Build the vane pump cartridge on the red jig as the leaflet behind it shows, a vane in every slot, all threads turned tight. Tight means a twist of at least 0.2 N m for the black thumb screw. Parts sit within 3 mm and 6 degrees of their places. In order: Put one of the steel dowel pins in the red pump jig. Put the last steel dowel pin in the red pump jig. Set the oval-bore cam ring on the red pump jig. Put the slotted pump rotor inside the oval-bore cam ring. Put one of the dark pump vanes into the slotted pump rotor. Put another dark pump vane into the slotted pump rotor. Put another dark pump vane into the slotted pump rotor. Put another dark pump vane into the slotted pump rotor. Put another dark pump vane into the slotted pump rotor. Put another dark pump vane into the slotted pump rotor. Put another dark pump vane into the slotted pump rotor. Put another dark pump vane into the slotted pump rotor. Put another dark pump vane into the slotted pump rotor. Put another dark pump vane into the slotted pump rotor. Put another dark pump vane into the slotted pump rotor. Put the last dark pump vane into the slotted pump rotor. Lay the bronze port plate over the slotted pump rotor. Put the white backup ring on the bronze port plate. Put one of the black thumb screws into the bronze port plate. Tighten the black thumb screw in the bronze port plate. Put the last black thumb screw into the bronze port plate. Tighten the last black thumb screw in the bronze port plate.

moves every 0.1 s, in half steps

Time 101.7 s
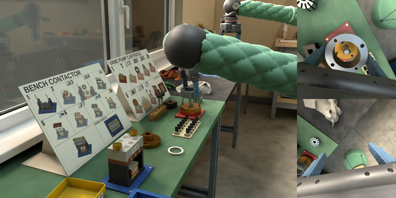C518 R610551638500600499587500548110e735517650 L549593562516599506532500405096e525522433

L501502497e497512514
L499500498e497512514
L501500497e498510516
L501502497e498508512
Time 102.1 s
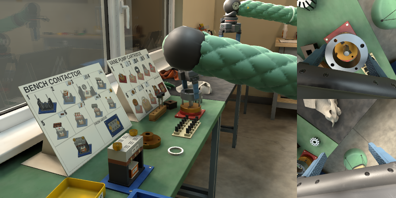C518 R610551638500600499587500548110e735517650 L549596562516599505532500405096e525524434

L501502497e498510518
L502502499e498510516
L502502499e497510514
L501502497e497512514
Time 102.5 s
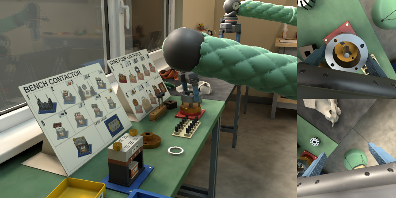C518 R610551638500600499587500548110e735517650 L549598562516599505532500405096e525524434

L501502497e498508512
L501502497e499508513
L501500497e498512516
L501500497e497512514
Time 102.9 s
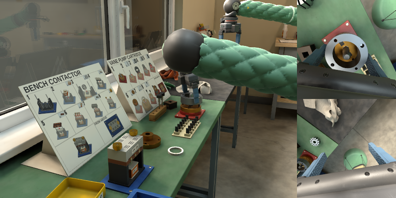C518 R610552638500600499587500548110e735517650 L549601562516599505532500405096e524525434

L499500498e499506513
L499502498
L502500499
L502500499
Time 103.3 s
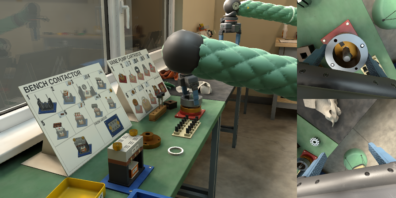C518 R610552638500600499587500548110e735517650 L549603562516599505532500405096e524526434

L501500497
L501502497
L501500497
hold
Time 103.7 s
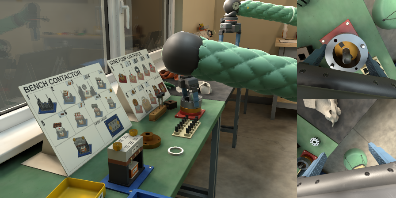C518 R610551638500600499587500548110e735517650 L549605562516599505532500405096e524527435

hold
L502498499500500500514
hold
hold
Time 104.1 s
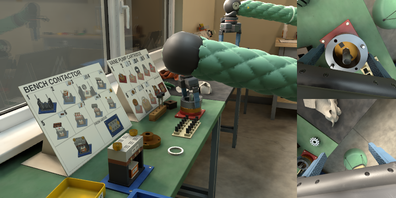C518 R610551637500600499587500548110e735517650 L549605562516599505532500405110e524527435

L499498498
L499494498
L501472497
L503448501e504486509
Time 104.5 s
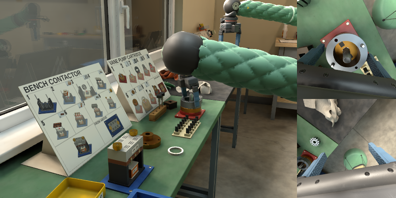C518 R610552638500600499587500548110e735517650 L549603562516599505532500405110e524527434

L508432514500494500500e508472520
L513430533500486500468e510468537
L523450562500476500500e512476568
L531470589500466500500e515480597
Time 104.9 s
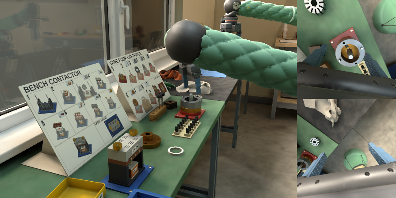C518 R611551637500600500588500548110e735517650 L551590569516598507541500409087e527519441

L534494601497460503500e522478614
L534510601495458509500e527482621
L533524594494460511500e532490623
L531534589493462509500e535496622
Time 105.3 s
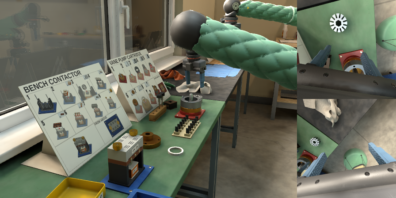C518 R610552638500600499587500548110e735517650 L558592591509599507567499426078e532513464

L527546580492466507500e535508615
L524554566492472507500e533518605
L514550540495482509500
L506540519494490507500
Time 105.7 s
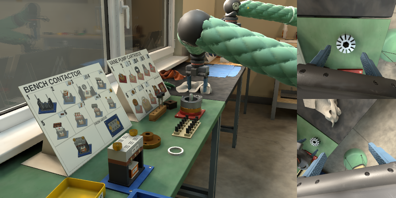C518 R610552638500600499587501548110e735517650 L563603606502600502581500441078e539514484

L501520504495496504500
hold
hold
hold
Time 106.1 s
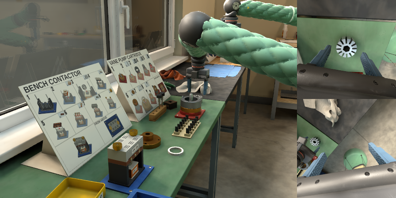C518 R611551638500600499587500548110e735517650 L564606607500600499582500443078e540515487

hold
L501514497
L501528497
L501530497e498526518
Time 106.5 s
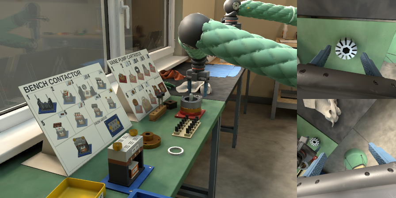C518 R611552638500600499588500548110e735517650 L564610607500600499582500443078e540517488

L501520497e500520517
L501508497e501516514
hold
hold
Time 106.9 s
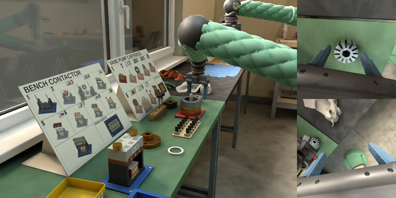C518 R611552638500600499587500548110e735517650 L564613607500600500582500443078e540518489

L499496498500500500460
L499498498500500500460
L501498497502500499460
L501496497502500499460
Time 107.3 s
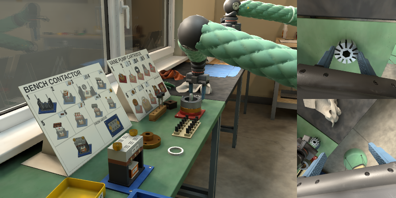C518 R610552638500600499587500548110e735517650 L564613607500600500582500443059e540518488

L501496497500500500490
L501496497500500500490
L501496497500500500490
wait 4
L496472484500494500500
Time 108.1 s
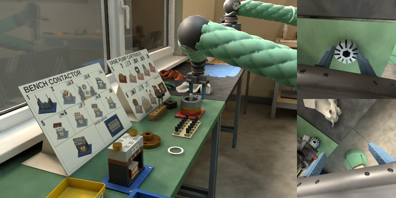C518 R610552638500600499587500548110e735517650 L564613607500600500582500443058e540518489

L490446470500488500500
L482426445502478499500e492464452
L477420425500468500500
L470418413500462500500
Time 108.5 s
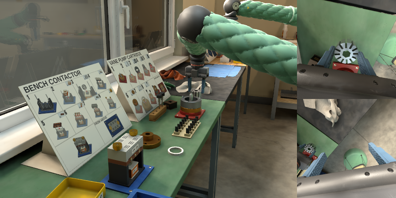C518 R610551638500600499587500548110e735516650 L560600596500600500590500457058e538509476

L470428409500460500500e489466418
L469436405500458500500e493466417
L469442405500458500500e494472414
L469454405500458500500e495482416
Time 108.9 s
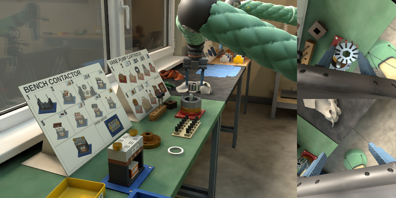C518 R611551638500600499587500548110e735517650 L554586577500600500599500487058e536500454

L468470409498460501500e495490422
L478494433498472501500e492502454
L486514460500484500500e492512480
L496514484500494500500e494512500
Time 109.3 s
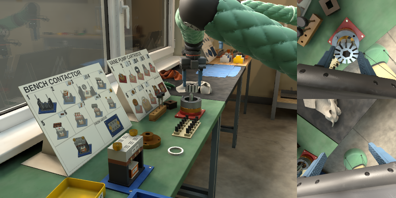C518 R611551637500600500588500548110e735517650 L549585562500600500600500508058e535498440

hold
hold
hold
L500494496
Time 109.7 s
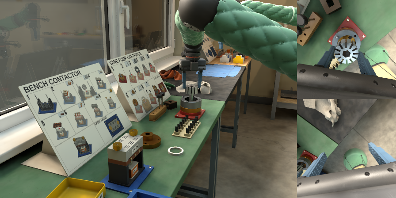C518 R610552638500600499587500548110e735517650 L548586562500600500600500509058e535498439

L499498496
L499502498
L501504497
L501504497
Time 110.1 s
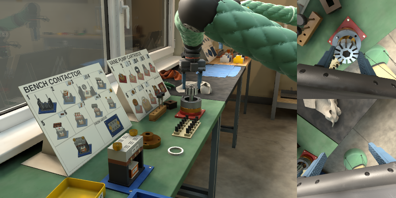C518 R610552638500600499587500548110e735517650 L548587562500600500600500509058e535499440

L501506497
L501506497
L501506497
L501506497
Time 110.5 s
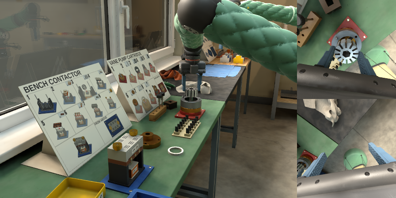C518 R610551638500600499587500548110e735517650 L548590562500600500600500509058e534500440

L501506497
L501506497
L501506497
L501506497
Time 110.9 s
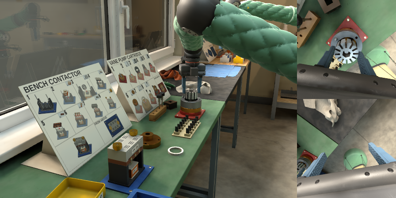C518 R610552638500600499587500548110e735517650 L548592562500600500600500509058e534501440

L501506497e498508516
L501506497e498506516
L501504497e498508516
L501504497
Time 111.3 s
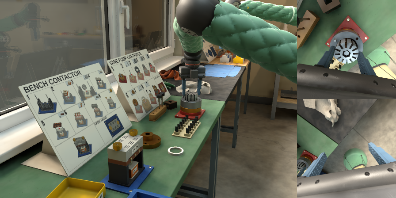C518 R610551638500600499587500548110e735517650 L548595562500600500600500509058e534501441

L501506497
L501506497
L501506497
L501506497
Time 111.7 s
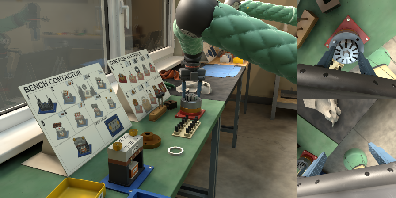C518 R610552638500600499587500548110e735517650 L548597562500600500600500509058e533503441

L501506497
L501506497
hold
hold
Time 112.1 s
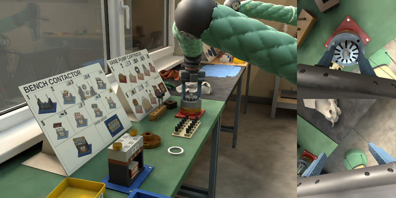C518 R610552638500600499587500548110e735517650 L548599562500600500600500509058e533504442

hold
L501498497500500500510
hold
hold
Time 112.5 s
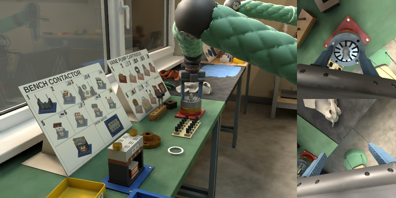C518 R611551638500600499587500548110e735517650 L548599562500600500600500509068e533504442

hold
L499482498
L499454498e506488504
L497444486500484500460e509480490
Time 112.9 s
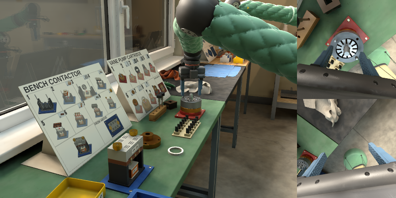C518 R610552638500600499587500548110e735517650 L548593561500600500599500511068e534502441

L492454464500460500460e507482474
L485480439500434500460e504488455
L478506423500414500460e504490445
L475530415500404500473e489522435
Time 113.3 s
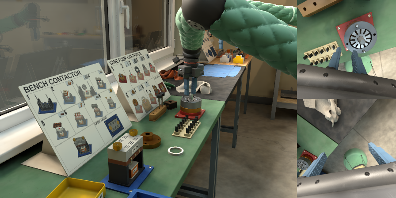C518 R611551638500600499587501548110e735517650 L544591548500600500579500561020e536497429

L476548419500404500500e467576429
L481554436500426500500e459604441
L488554460499454498500e470582473
L494536481500478500500
